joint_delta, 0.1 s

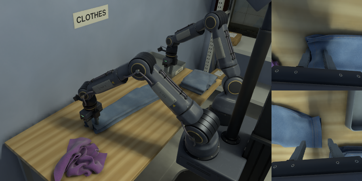R joints -20 33 -38 94 6 55 -16, 483 -277 91, 0 8 -100, 0 -100 -8, 59. L joints -3 51 -29 72 11 57 -21, 571 314 15, 0 -10 -99, 0 -99 10, 33. Torso joints 459. Base. Camera -137 951 842, 48 -68 -55, -80 -60 3

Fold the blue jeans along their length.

L503503505496504507499497
